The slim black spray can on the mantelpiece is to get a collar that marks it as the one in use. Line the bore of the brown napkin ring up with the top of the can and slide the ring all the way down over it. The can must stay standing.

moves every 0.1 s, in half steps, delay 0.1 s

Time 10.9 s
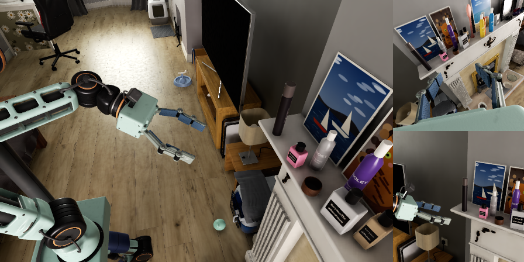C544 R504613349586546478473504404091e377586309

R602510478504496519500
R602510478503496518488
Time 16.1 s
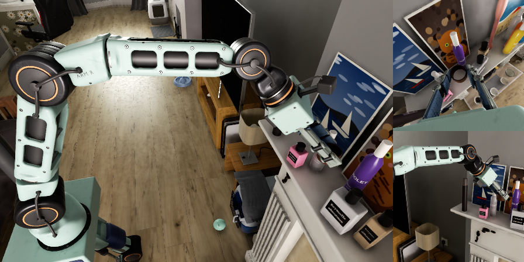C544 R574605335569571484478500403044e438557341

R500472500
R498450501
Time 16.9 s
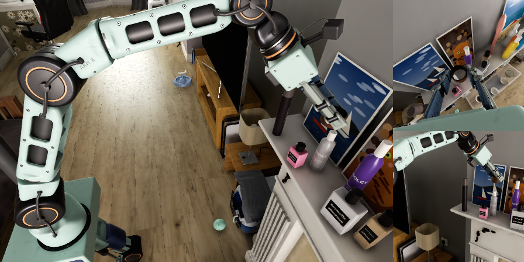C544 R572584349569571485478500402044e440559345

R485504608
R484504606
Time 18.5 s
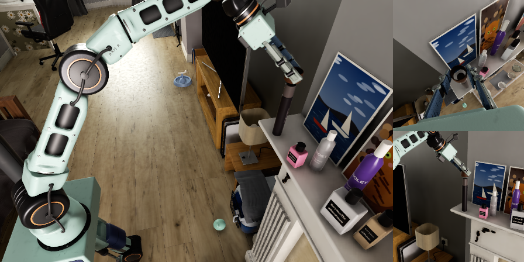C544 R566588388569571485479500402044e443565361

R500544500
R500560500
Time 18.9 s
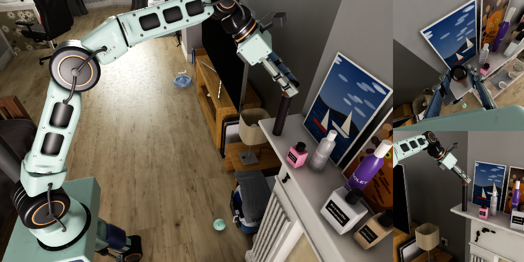C544 R566600388569571485479500402044e439563361

R498586501
R498586501
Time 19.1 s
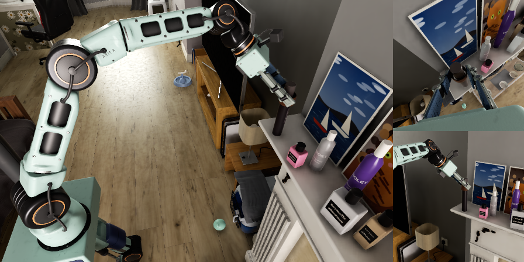C544 R566610388569571485479500402044e438563361

R498584501
R500584500
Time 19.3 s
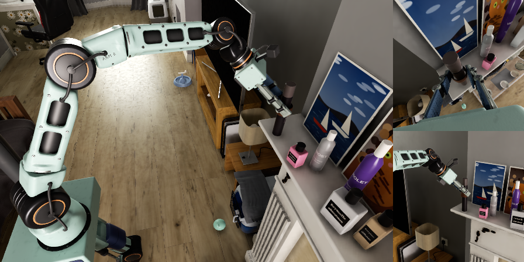C544 R565619388569571485479500402044e438563362

R500580500
R500568500
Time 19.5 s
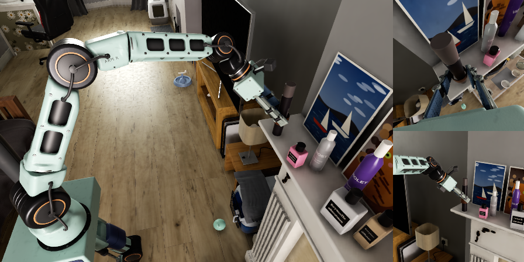C544 R566630388569571485479500402044e438564364

R498552501
R498534501
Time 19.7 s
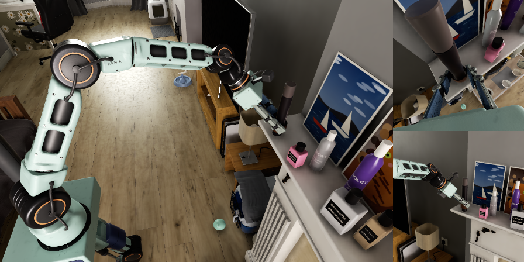C544 R566634388569571485479500402044e438565365

R500522500
R500510500
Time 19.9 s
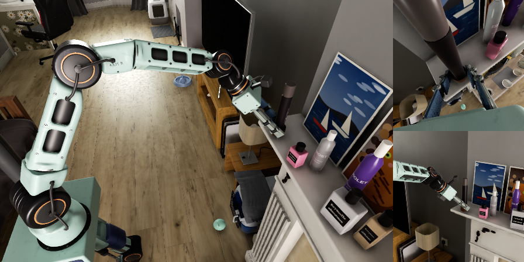C544 R566637388569571485479500402044e439565365

hold
hold
R500504500500500500519
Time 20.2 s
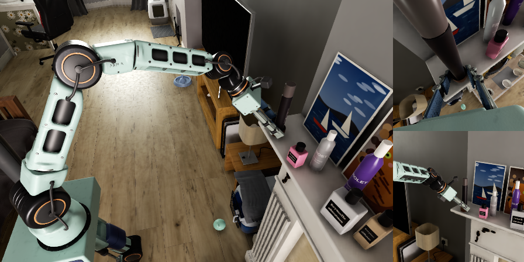C544 R566637388569571485479500402044e439565365

hold
hold
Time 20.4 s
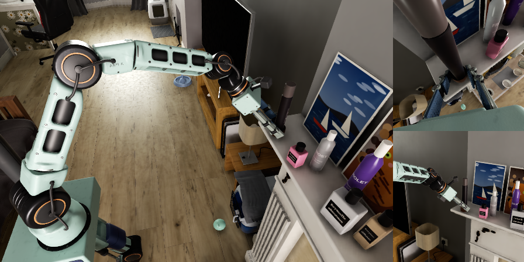C544 R565637388569571485479500402052e439565366

hold
hold
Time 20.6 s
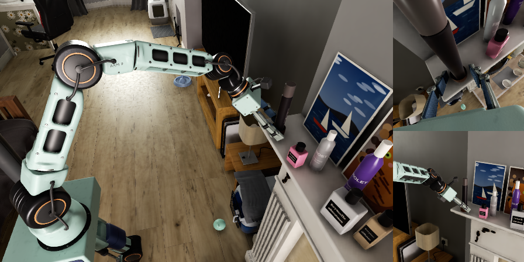C544 R565637388569571485479500402064e439565366

hold
R497496499
R491490501
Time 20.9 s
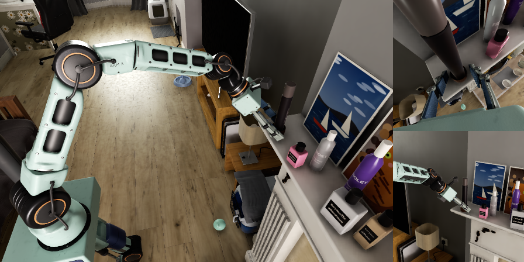C544 R566637388569571485479500402064e439565365

R481482504e480490499
R473470507e472486495
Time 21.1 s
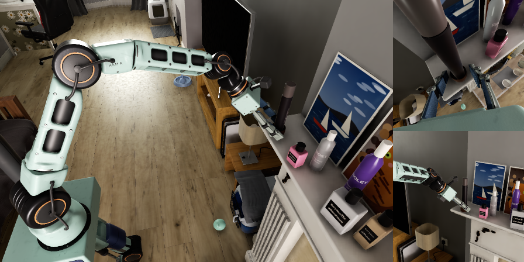C544 R564636388569571485479500402064e437564365

R461458510e465478488
R449448511e458474481
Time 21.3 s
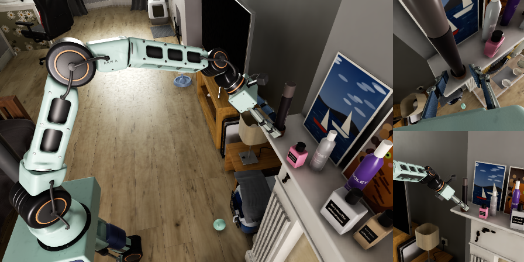C544 R561632389569571485479500402064e433562364

R448448509e458476478
R455454509e466480479
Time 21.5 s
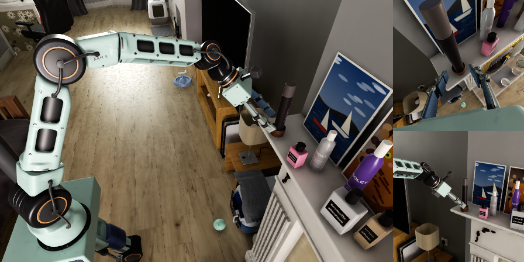C544 R555626390569571485479500402064e428559361

R469466507e475486485
R480480506
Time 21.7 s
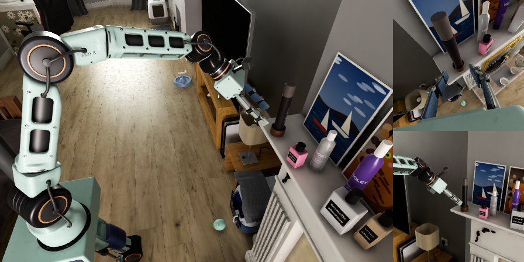C544 R550621391569571485479500402064e425557360

R490490502
R497496502
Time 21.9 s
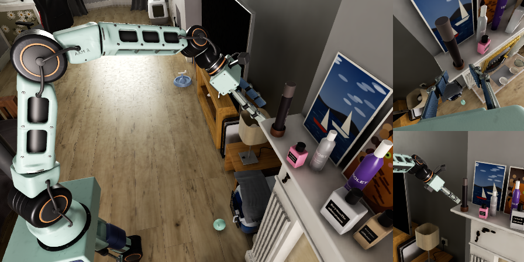C544 R548620392569571485479500402064e424557359

hold
hold
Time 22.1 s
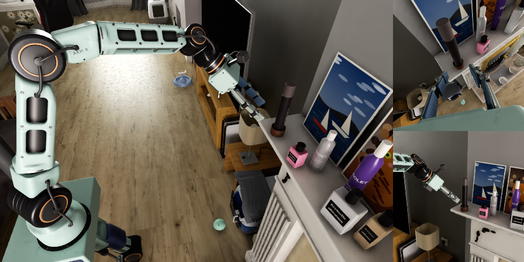C544 R548619392569571485479500402064e424557359

R500500500
hold
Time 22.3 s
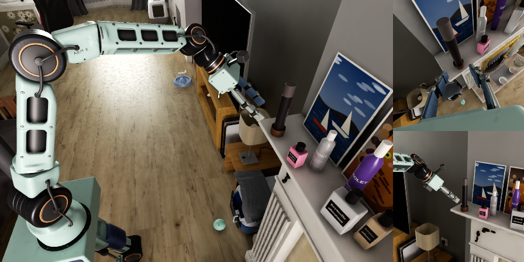C544 R548619392569571485479500402064e424557359

hold
hold
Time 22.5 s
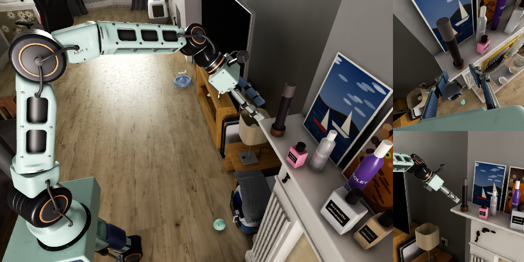C544 R548619392569571485479500402064e424557359

hold
hold
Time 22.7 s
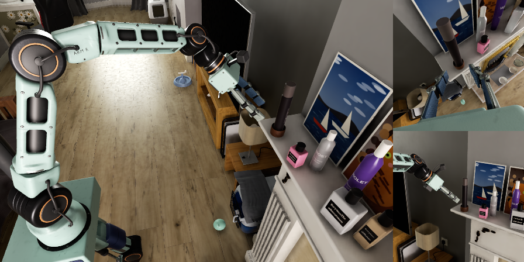C544 R548619392569571485479500402064e424557359

hold
hold
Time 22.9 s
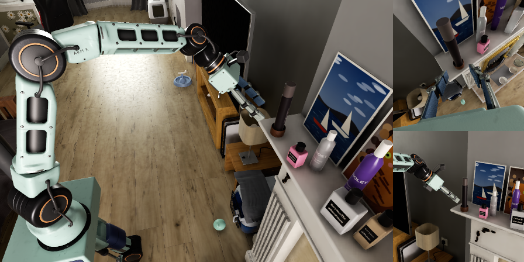C544 R548619392569571485479500402064e424557359

done
